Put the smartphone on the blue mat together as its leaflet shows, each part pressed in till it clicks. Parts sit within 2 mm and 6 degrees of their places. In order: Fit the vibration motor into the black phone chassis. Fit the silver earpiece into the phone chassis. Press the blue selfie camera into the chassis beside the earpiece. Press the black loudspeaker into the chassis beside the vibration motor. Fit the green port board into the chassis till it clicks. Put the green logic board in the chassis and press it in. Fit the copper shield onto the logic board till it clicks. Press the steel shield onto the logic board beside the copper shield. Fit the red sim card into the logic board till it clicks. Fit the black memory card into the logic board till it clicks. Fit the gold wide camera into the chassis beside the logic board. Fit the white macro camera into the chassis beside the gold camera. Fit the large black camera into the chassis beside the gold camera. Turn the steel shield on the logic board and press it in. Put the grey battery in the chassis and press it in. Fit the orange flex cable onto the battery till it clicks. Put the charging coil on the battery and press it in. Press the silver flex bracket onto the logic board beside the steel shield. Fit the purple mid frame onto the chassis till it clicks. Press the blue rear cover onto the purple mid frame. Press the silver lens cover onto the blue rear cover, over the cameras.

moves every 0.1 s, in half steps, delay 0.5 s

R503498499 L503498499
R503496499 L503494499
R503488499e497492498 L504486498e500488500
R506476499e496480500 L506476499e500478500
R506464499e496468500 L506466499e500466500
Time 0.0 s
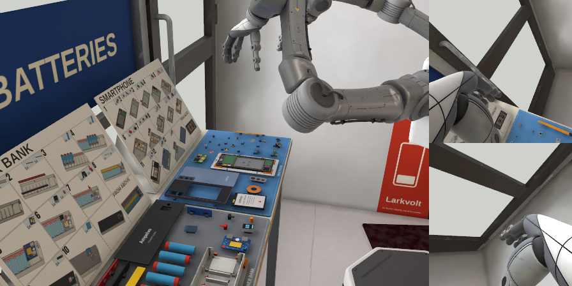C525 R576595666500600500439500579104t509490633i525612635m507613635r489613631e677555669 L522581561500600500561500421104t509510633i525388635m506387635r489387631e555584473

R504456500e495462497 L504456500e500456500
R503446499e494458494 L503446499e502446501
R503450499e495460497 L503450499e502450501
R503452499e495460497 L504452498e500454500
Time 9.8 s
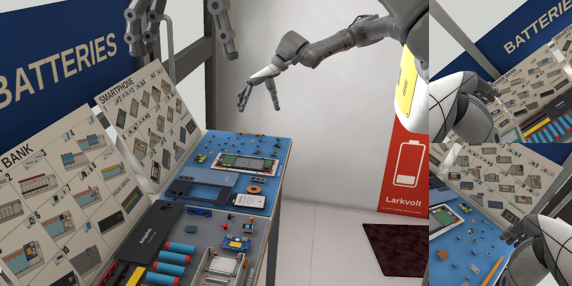C525 R536623574500598482400500501104t509490633i525612635m506613635r489613631e638570629 L490530385500600500596500473104t509510633i525388635m506387635r489387631e569533334

Rr499499488
Rm500500498r500499495
R500500500500498500500t500505501i499500500
R493502500502492501500t501508501i499497500
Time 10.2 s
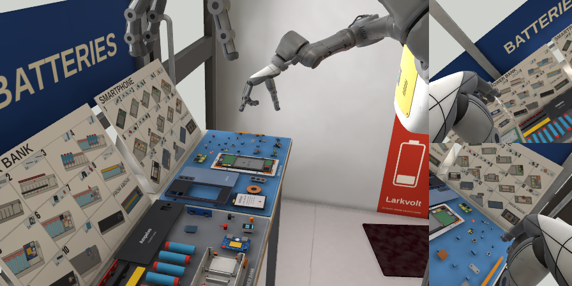C525 R536623575500598482400500501076t509490633i518611635m505552602r487552607e638570629 L490530385500600500596500473104t509510633i525388635m506387635r489387631e569533334

R484506502501486503500t502510501i500493500r500500499
R479510503499480502500t502510500i500491500
R475510503499476502500t502509500i500491499
R473510502500476500500t502509497i500491496
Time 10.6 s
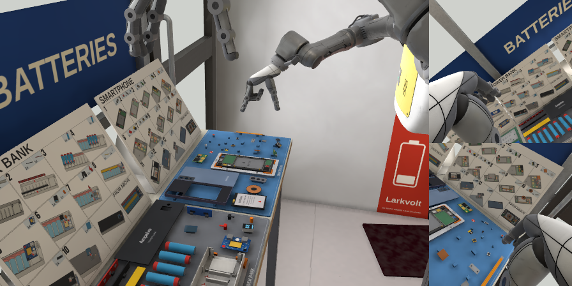C525 R536623574500598482400500501072t509490633i517608636m506547581r489543573e638570629 L490530385500600500596500473104t509510633i525388635m506387635r489387631e569533334

R473510502500476500500t502510494i500490493
R475510503499476502500t503510490i500490490
R473510502499474502500t502510490i500490491
R475510503499474502500t502510494i500491495
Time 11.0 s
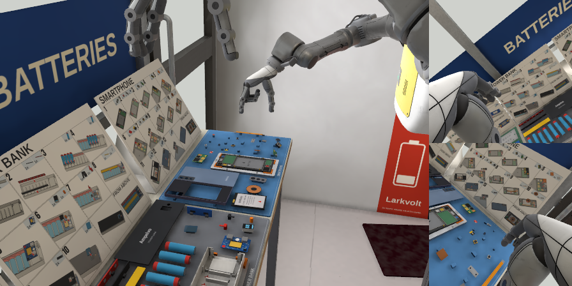C525 R532625575501598483401499490055t511502634i516599636m507547580r489543571e634569629 L490530385500600500596500473104t509510633i525388635m506387635r489387631e569533334

R472510503501476503500t502509497i501490498
R473512504501476503500i501490500
R475512503499476502500t501504500i502489500
R475510503500476500500t501503500i501495500
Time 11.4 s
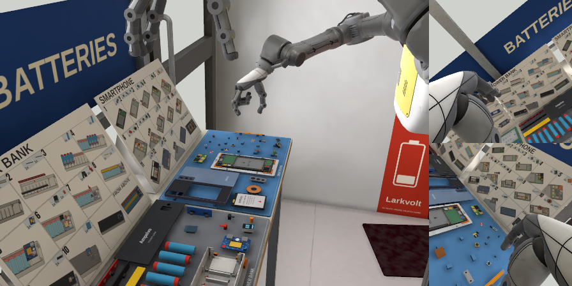C525 R527627575504598483403499474037t513514629i516587629m507547580r489543571e629568629 L490530385500600500596500473104t509510633i525388635m506387635r489387631e569533334

R473510502500476500500t501504500i501495500
R472510503499476502500t501506500i500496500
R473510502499476502500t501508500
R475510503500474500500t501504500
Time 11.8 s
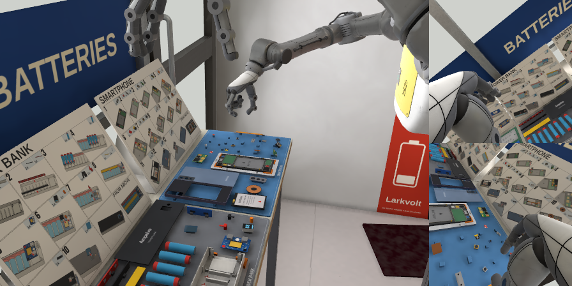C525 R521630576506599484410498456020t515525622i517575624m507547580r489543571e621567628 L490530385500600500596500473104t509510633i525388635m506387635r489387631e569533334

R475510503500474500500t501505500
R473512502499476502500t500502499i500496498
R472510503501476503500t500500501i500499500
R475510503502476501500t500501500i500499500
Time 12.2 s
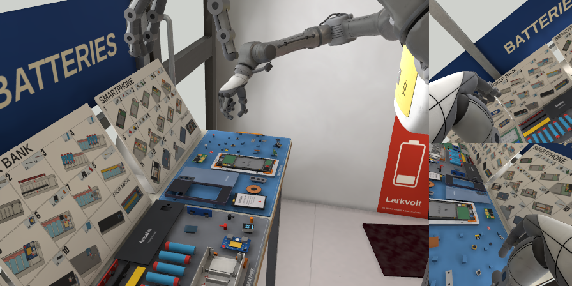C525 R515633576508598484419498441012t516529622i519567624m507547580r489543571e612569626 L490530385500600500596500473104t509510633i525388635m506387635r489387631e569533334

R473510502500476500500t500505499i501496498m500500499r500500499
R473512502500476500500t500502500i500501500m500500501r500501500
R473512502500474500500i500501500m500500501
R475512503500474500500r500500501
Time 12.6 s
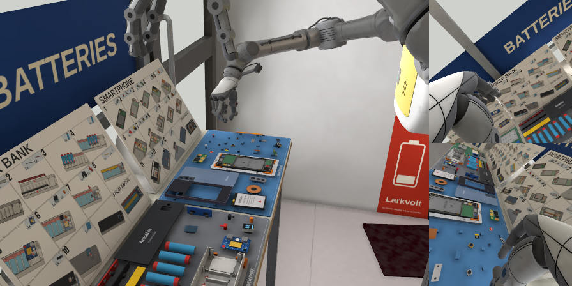C525 R508636577511598486433496426004t517535622i519564623m507547580r489543571e601572621 L490530385500600500596500473104t509510633i525388635m506387635r489387631e569533333

R475510503499476502500
R473512504499476502500
R475512503502478501500
R478512500502482501500
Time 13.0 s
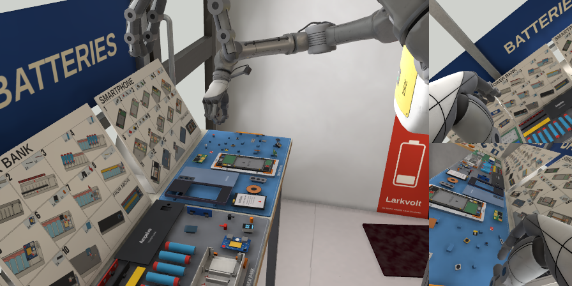C525 R503638577513598487446496416000t518538622i519562622m507547579r489543571e593574616 L490530385500600500596500473104t509510633i525388635m506387635r489387631e569533333

R487510501500486500500
R494504501
R502500501
R503498502502500501500
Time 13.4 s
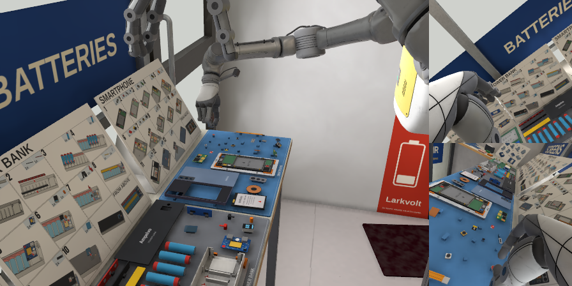C525 R497641578514598489463495407003t517537622i519565623m507547581r489543572e581576608 L490530385500600500596500473104t509510633i525388635m506387635r489387631e569533333

hold
R508500498
R519506493
R530512491
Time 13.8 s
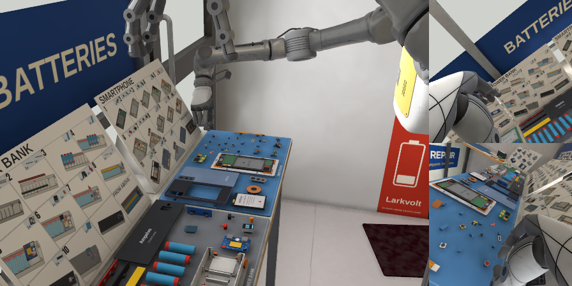C525 R493643578516598490472494404003t517537622i519565623m507547581r489543572e573576602 L490530385500600500596500473104t509510633i525388635m506387635r489387631e569533333

R536518492500500500500e524508518
R531518492
R519516496500500500500
R508512498
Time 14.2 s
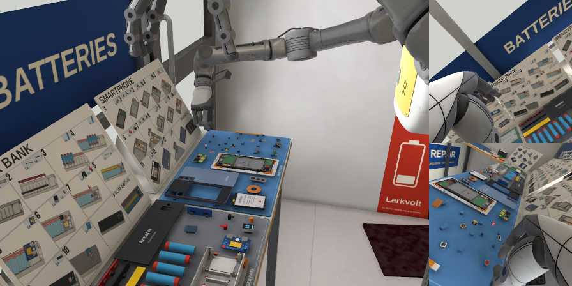C525 R493643577515598491472495404003t517537622i519565623m507547581r489543572e574576602 L490530385500600500596500473104t509510633i525388635m506387635r489387631e569533333

R503510499
R502510501
R502508501
R504506500
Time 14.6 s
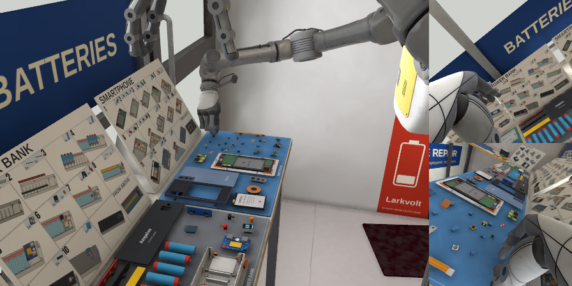C525 R499647576515598491472496404003t517537622i519565623m507547581r489543572e580578606 L490530385500600500596500473104t509510633i525388635m506387635r489387631e569533333

hold
R504504500
Rt500499501
hold
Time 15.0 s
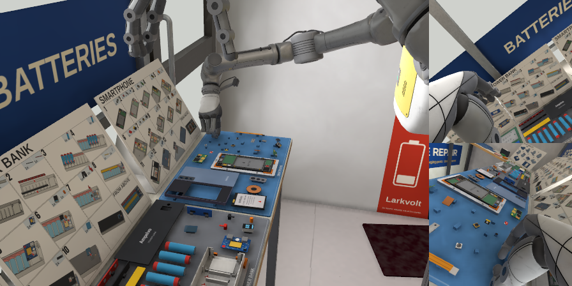C525 R500650575515598491472496404003t517537622i519565623m507547581r489543572e580580606 L490530385500600500596500473104t509510633i525388635m506387635r489387631e569533333

R503502499t499497501i499502501
R503496499t499496501i499503501
R504490500
R503484502t499497501
R499482502500500500500t500501500i500498500
R491482503t501505499i501495498m500500498r500500498
R485486505t500503499i500498499m500500499r500500499
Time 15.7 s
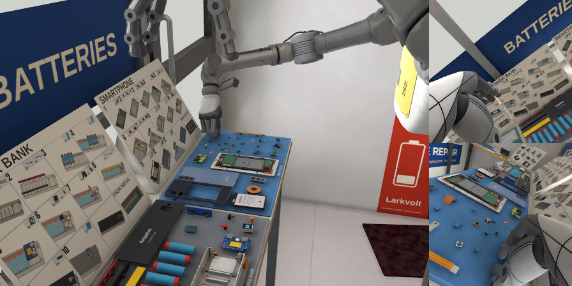C525 R500650575515598491473496404003t517537622i519565623m507547581r489543572e580580605 L490530385500600500596500473104t509510633i525388635m506387635r489387631e569533334

R489496502
R496506502i500501501m500500501r500500501
R501510503
R503508502
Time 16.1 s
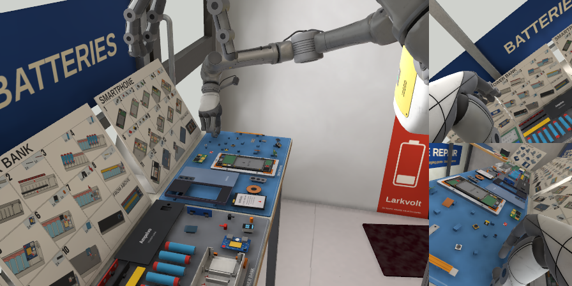C525 R499647575515598491473496404007t517534623i518567624m507547581r489543572e579578606 L490530385500600500596500473104t509510633i525388635m506387635r489387631e569533333

hold
hold
Ri500498500
Rt500504501i500495500
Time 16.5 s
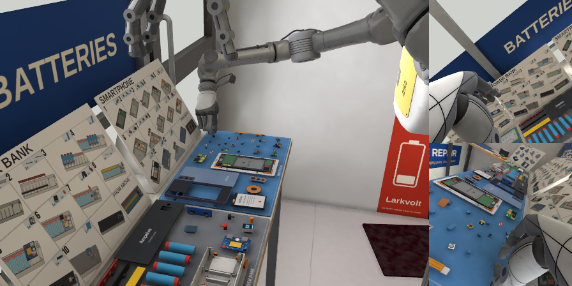C525 R497647576515598491473496404003t517536622i519565623m507547579r489543571e577578604 L490530385500600500596500473104t509510633i525388635m506387635r489387631e569533333

Ri500495500
Rt501504500i501494499
Rt501506500i501494500
Rt500502499i500499499
Rt500504498i500498498m500500499r500500498
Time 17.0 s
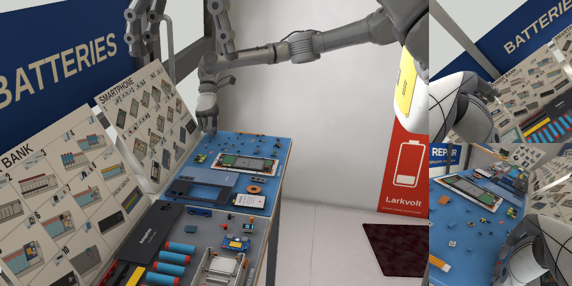C525 R497648576515598491473496404003t517536622i519565624m507547580r489543571e577579604 L490530385500600500596500473104t509510633i525388635m506387635r489387631e569533333

Rm500500497r500500497
Rt501504499i501496499r500500497
Rm500500496r500500497
R502496501r500501497
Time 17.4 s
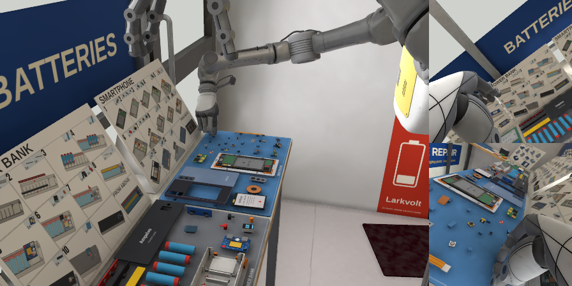C525 R497648576515598491473496404000t518540623i519560624m507547580r489543571e577579604 L490530385500600500596500473104t509510633i525388635m506387635r489387631e569533333

R502494501m500500497
R502492501
R504488500
R504486500
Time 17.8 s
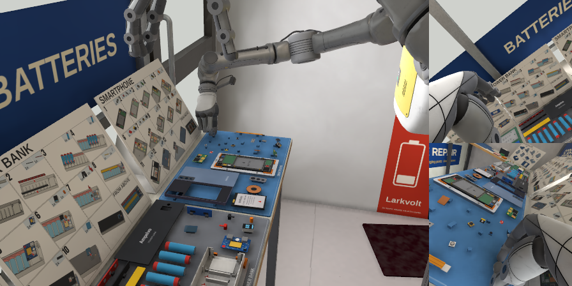C525 R497648576515598491473496404000t518541622i519560623m507547578r489543569e577579604 L490530385500600500596500473104t509510633i525388635m506387635r489387631e569533333

R503484502
R502482501
hold
R503494502
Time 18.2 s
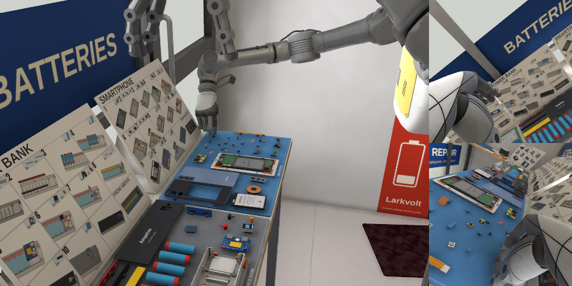C525 R497647576515598491473496404000t518541623i520559624m507547574r489544566e577578604 L490530385500600500596500473104t509510633i525388635m506387635r489387631e569533333

hold
hold
hold
hold
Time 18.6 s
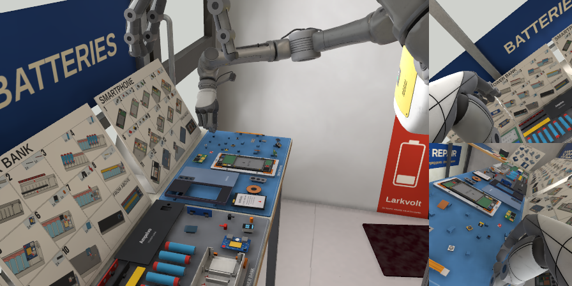C525 R497644576515598491473496404000t518541623i520559624m507547574r489544566e578577605 L490530385500600500596500473104t509510633i525388635m506387635r489387631e569533333

R503498499
R504498500
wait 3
R508494491
R519492479
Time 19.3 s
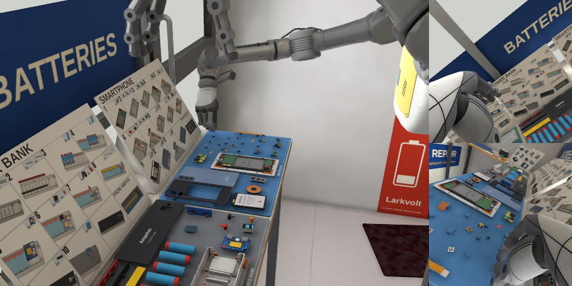C525 R497644576515598491473496404000t518541623i520559624m507547574r489544566e578577605 L490530385500600500596500473104t509510633i525388635m506387635r489387631e569533333

R528494463
R538496453e522502517
R546496439
R553498429
R555500421
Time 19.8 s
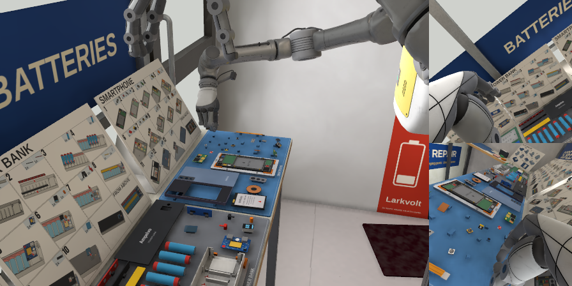C525 R498643575515598491473496404000t518541623i520559624m507547574r489544566e579577606 L490530385500600500596500473104t509510633i525388635m506387635r489387631e569533333

R558498421
R558498421
R558500421
R556500420t501505498i500496498m500501499r500500499e509510501
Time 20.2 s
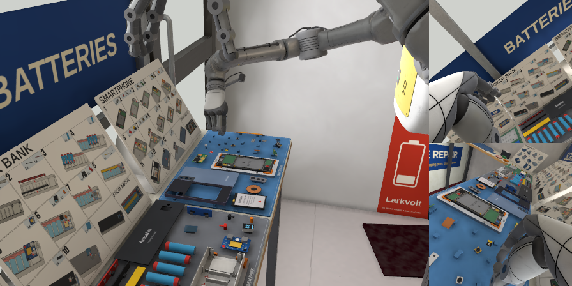C525 R506643563515599492473496404000t518541623i520559624m507547574r489544566e585577610 L490530385500600500596500473104t509510633i525388635m506387635r489387631e569533333

R558500421
R557498423
R556498424
R549498432
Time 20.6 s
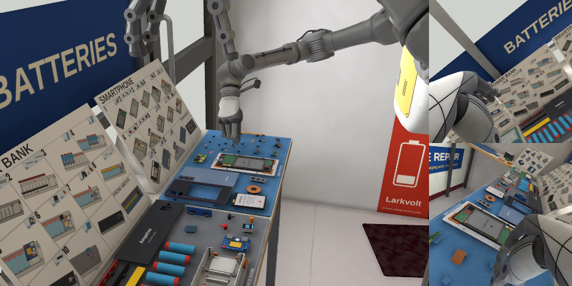C525 R517643546515599492473496404000t518541623i520559624m507547574r489544566e591580613 L490530385500600500596500473104t509510633i525388635m506387635r489387631e569533333

R543500444
R532504458
R523508472
L503498502
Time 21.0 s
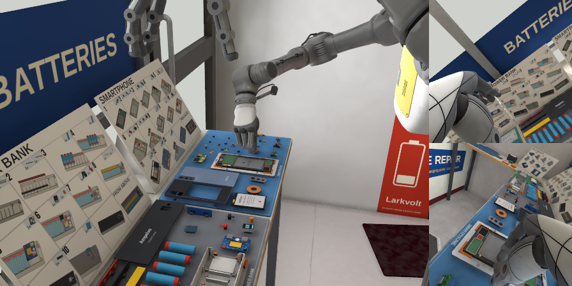C525 R529643529515599492472496404000t518541623i519560624m507548573r489544565e593583613 L490530385500600500596500473104t509510633i525388635m506387635r489387631e569533334

R505500496
hold
hold
R503504502
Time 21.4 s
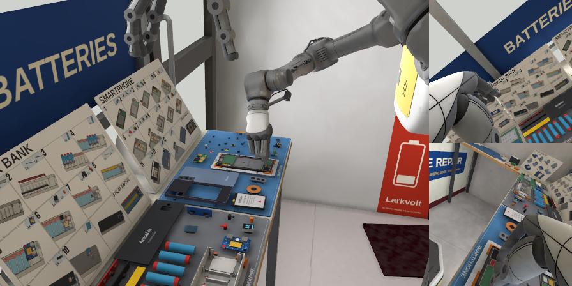C525 R536643518515598492473496404000t518541623i519560624m507548573r489544565e593587611 L490530385500600500596500473104t509510633i525388635m506387635r489387631e569533334

R502508501498500499500
R502508501
R502508501
R502508504
R503506502
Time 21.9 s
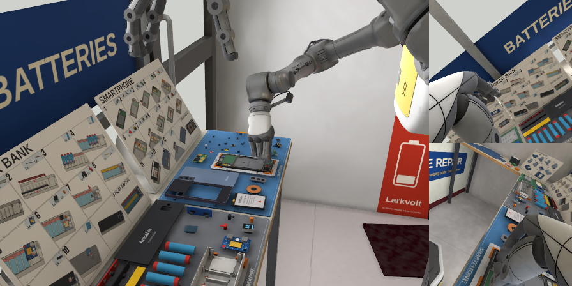C525 R537644517515598491472496404000t518541623i519560624m507548573r489544565e594588610 L490530385500600500596500473104t509510633i525388635m506387635r489387631e569533334

hold
R502500501
R502504501
R502508501
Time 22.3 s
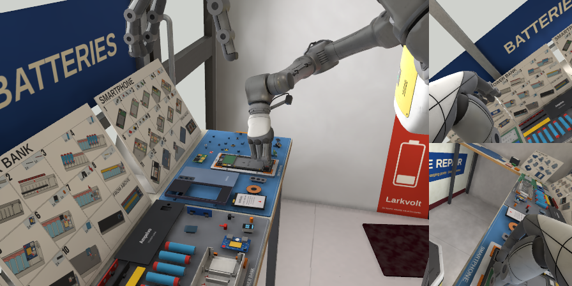C525 R537646517516598491473495404000t518541623i519560624m507548573r489544565e594589610 L490530385500600500596500473104t509510633i525388635m506387635r489387631e569533334

R503510502
R503512502
hold
hold
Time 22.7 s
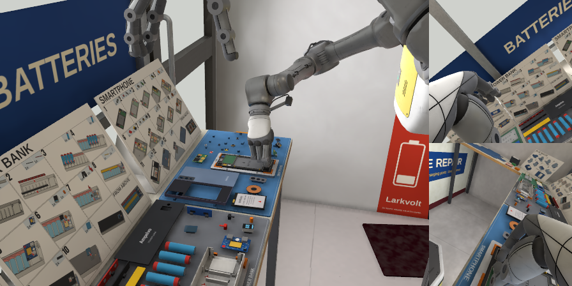C525 R537647517516598491472495404000t518541623i519560624m507548573r489544565e594590610 L490530385500600500596500473104t509510633i525388635m506387635r489387631e569533334

R503504502
R503498502t501504499i500497499
Rt500501500i500499500
Rt500499500i500500499
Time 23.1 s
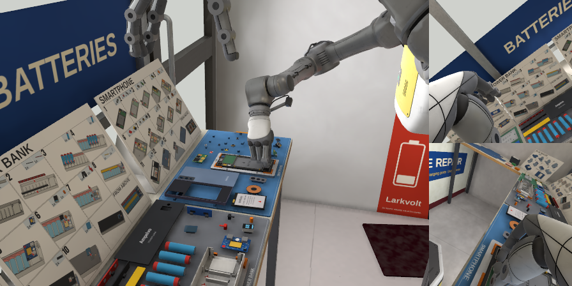C525 R537647517515598491472495404000t518541622i519560624m507548573r489544565e594590609 L490530385500600500596500473104t509510633i525388635m506387635r489387631e569533334

Ri500501500
Rt500498500
Rt500498500i500502500
Rt499495500i499504500
Rt499495500
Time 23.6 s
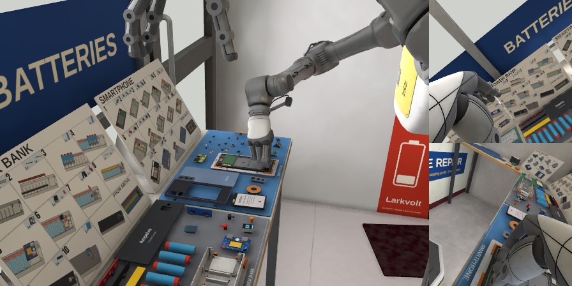C525 R537647517516598491472495404000t518541622i519560624m507548573r489544565e594590610 L490530385500600500596500473104t509510633i525388635m506387635r489387631e569533334

Rt499495500
R502498501t500498500i500502500m500500502r500500502
Rt500501500r500499504
R502496501m500501504r500499505
R502494501m500500502
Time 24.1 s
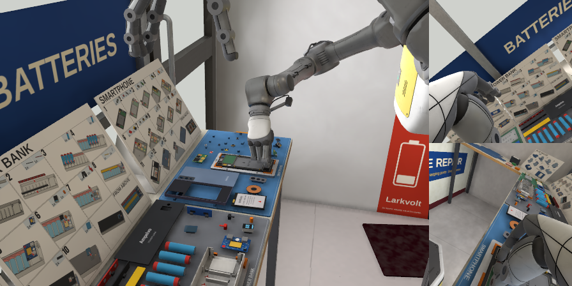C525 R537647517516598491472495404000t518539622i519562623m507548573r489544565e594590610 L490530385500600500596500473104t509510633i525388635m506387635r489387631e569533334

R502490501m500500502r500500502
R502486501m499500502r500500501
R493482503r500500501
R484482506m500500502
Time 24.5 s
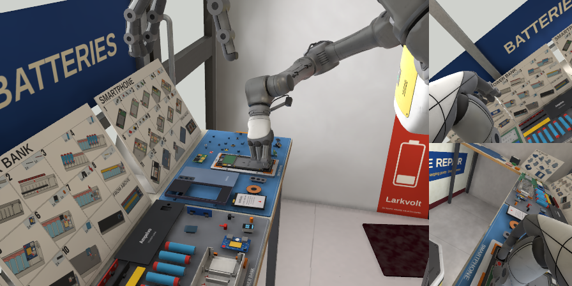C525 R537647517516598491472495404005t517535622i519565624m507548574r489544567e594590610 L490530385500600500596500473104t509510633i525388635m506387635r489387631e569533334

R483486508m500500502
R487492506
R493496503m500499502
R499498502
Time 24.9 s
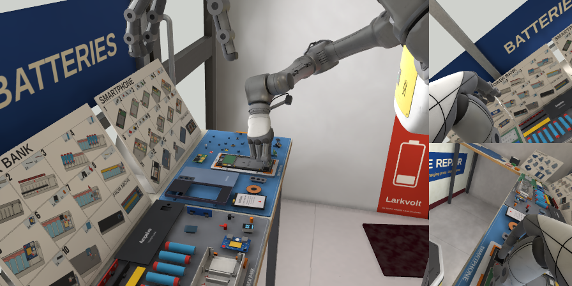C525 R537645517516598491473495404004t517536622i519566624m507548577r489543570e594589610 L490530385500600500596500473104t509510633i525388635m506387635r489387631e569533334

hold
hold
R494498510500508500500i500499500
R483498522500518500500
